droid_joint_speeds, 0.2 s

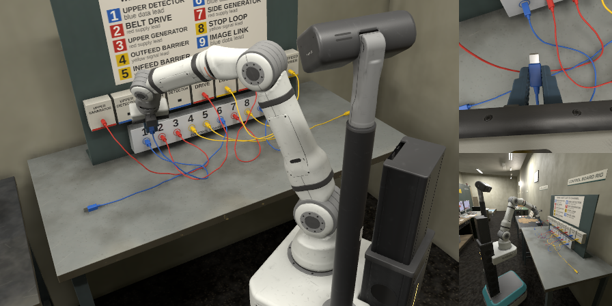R joints -7 18 95 -28 50 62, 655 -4 213, 38 -31 -87, -63 -77 0, 15. Torso joints 428. Base. Camera -336 871 936, 52 -66 -54, -81 -59 -6

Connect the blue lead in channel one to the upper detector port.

[0.21, 0.43, -0.72, 0.41, -0.03, -0.93, 1.00, 0.000, 0.000, 0.000, 0.00]
